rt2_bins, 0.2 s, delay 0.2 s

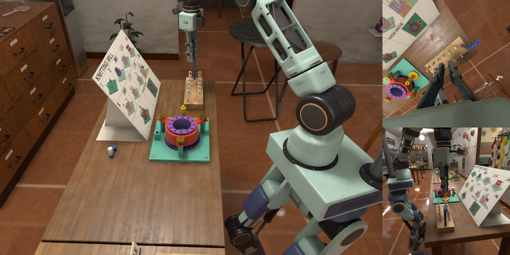R 191 -604 1049, 0 1 -100, -70 -72 -1, 14. Base. Camera 532 463 1573, -24 -74 -63, -95 30 0

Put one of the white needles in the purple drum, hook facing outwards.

0 126 116 113 128 128 153 229 128 128 128
